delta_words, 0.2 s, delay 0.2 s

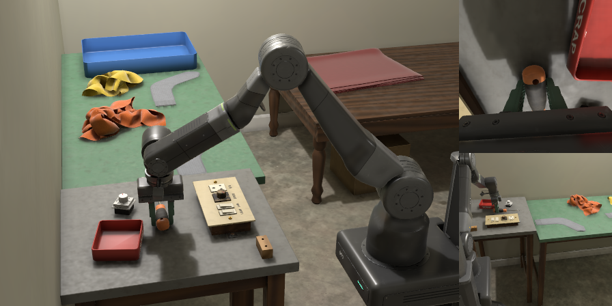R -180 942 1478, -1 100 9, -99 0 -14, 33. Base. Camera 960, 0 45 89, 100 1 0

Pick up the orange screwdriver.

R left 1 up 32 tipaway 0 close 33 B500500500
